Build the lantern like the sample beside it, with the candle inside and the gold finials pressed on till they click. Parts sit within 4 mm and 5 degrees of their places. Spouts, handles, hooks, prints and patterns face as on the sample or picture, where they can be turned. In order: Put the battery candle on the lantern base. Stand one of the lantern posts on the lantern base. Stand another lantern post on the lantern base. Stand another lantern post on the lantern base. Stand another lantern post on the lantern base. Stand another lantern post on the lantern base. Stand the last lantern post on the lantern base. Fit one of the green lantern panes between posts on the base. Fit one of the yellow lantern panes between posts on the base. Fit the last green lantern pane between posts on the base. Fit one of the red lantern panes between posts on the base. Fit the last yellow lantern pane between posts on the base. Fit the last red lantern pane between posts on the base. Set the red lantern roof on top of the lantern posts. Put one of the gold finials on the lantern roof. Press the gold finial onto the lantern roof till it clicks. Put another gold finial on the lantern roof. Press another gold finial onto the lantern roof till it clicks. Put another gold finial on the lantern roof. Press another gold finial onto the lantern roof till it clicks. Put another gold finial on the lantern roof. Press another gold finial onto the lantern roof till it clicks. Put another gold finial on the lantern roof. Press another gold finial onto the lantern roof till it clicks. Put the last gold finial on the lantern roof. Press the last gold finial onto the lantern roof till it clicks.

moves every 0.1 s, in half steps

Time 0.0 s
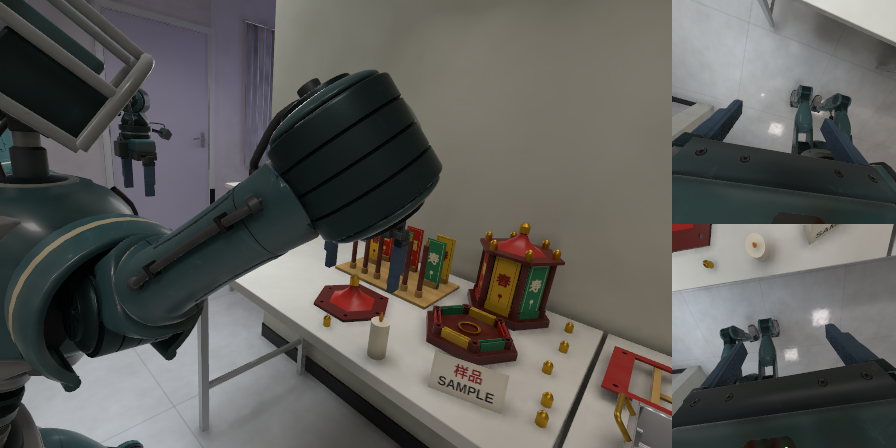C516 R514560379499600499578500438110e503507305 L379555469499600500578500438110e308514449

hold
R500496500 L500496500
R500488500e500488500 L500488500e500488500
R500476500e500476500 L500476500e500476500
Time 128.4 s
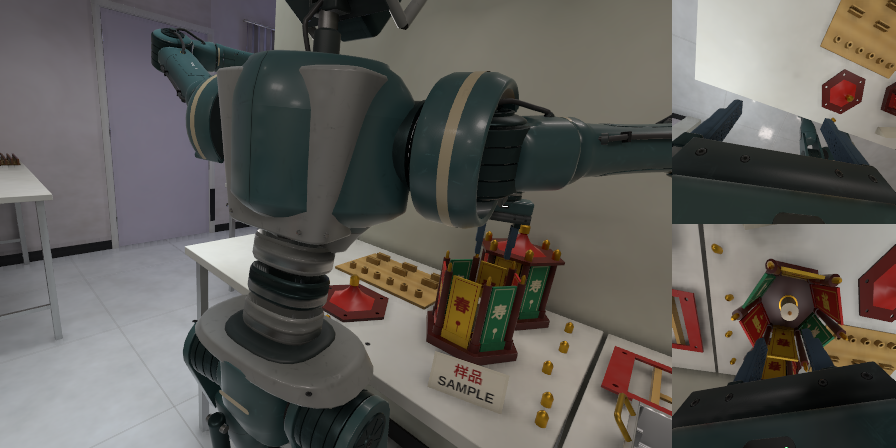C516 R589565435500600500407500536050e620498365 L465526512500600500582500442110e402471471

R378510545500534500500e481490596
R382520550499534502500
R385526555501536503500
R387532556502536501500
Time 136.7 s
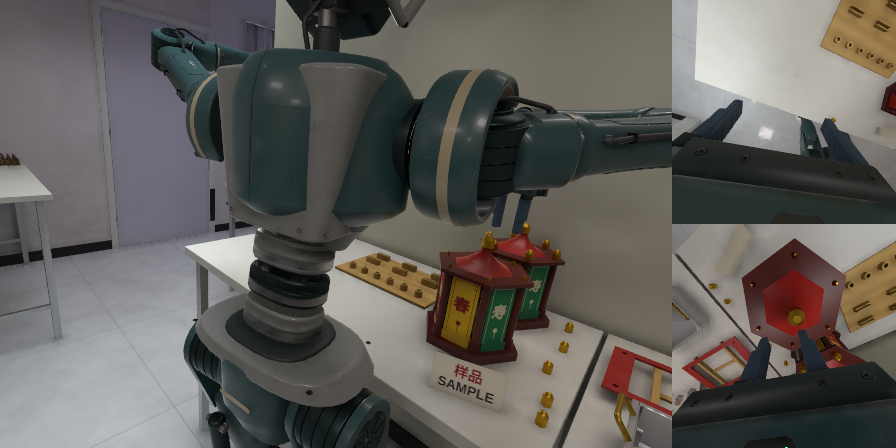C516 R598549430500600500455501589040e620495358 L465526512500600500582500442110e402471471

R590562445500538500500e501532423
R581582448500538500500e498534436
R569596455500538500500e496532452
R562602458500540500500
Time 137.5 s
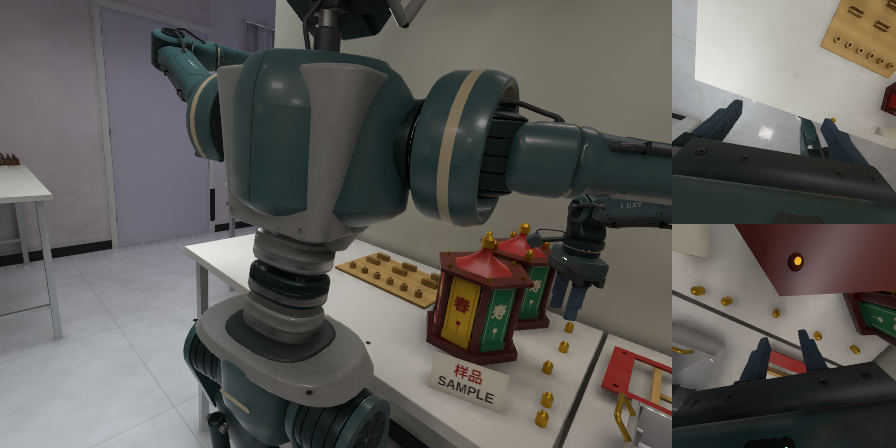C516 R624588410500600500509500600040e620509339 L465526512500600500582500442110e402471471

R490588479500520500500
R488566489
R492540497
R498522499
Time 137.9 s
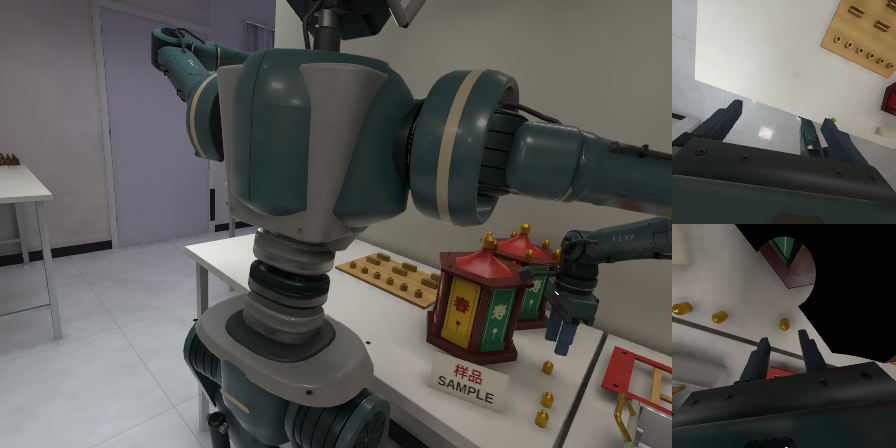C516 R622603407500600499518501598040e620513340 L465526512500600500582500442110e402471471

hold
R500502500
hold
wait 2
R499514502e502500508
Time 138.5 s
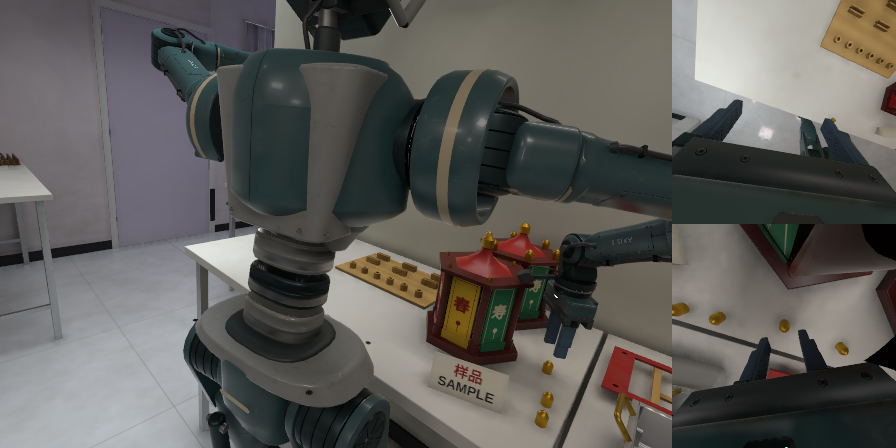C516 R622604407500600500517500598040e620513341 L465526512500600500582500442110e402471471

R501532503502502501500e503502517
R502548501e503512521
R500552500499500502460
R500542500
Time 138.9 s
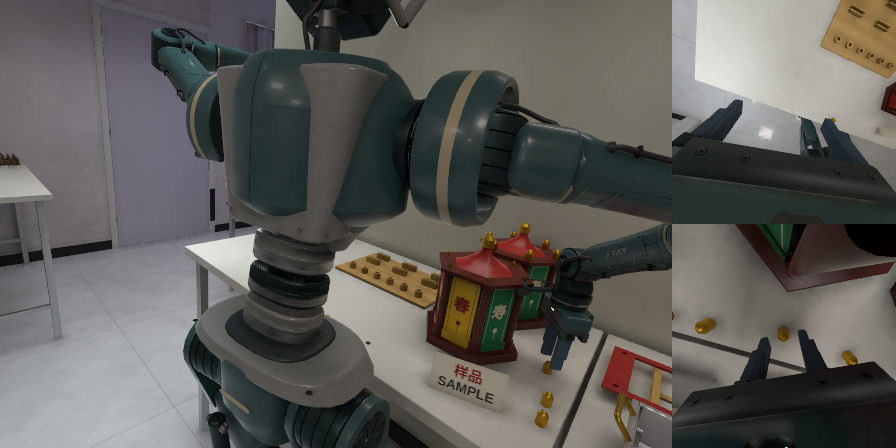C516 R622613407499600500518500598035e620516345 L465526512500600500582500442110e402471471

R500524500500500500500
R500510500
hold
hold
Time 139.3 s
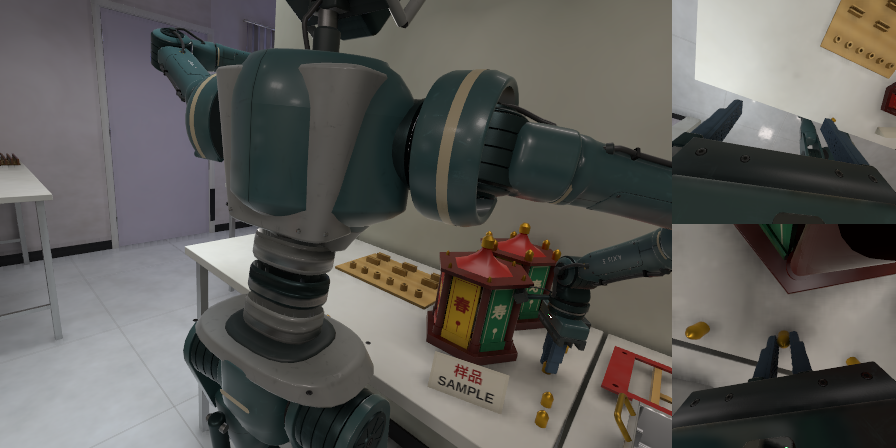C516 R622616407499600500518500598017e620517346 L465526512500600500582500442110e402471471

hold
R500486500
R504462501
R516430508500498500500
R521406519500496500500
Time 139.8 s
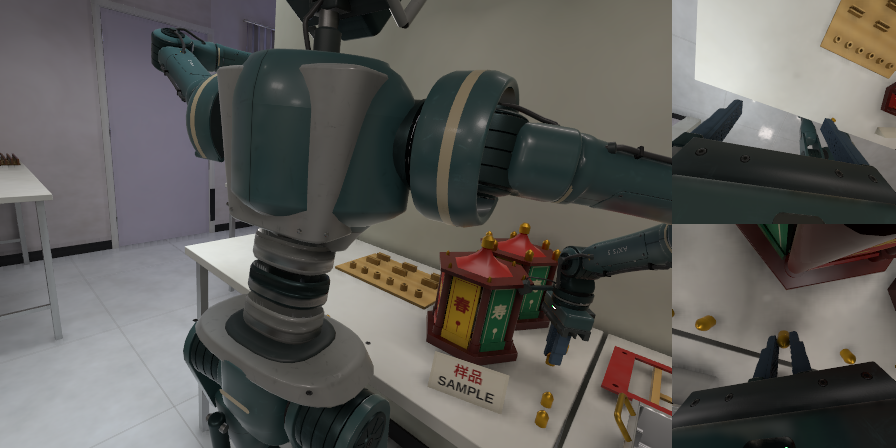C516 R623608408499600500517500598017e620514344 L465526512500600500582500442110e402471471

R516390530500496500500
R504384541500494500500
R488386550500492500500e506466523
R472390556500492500500e504464537
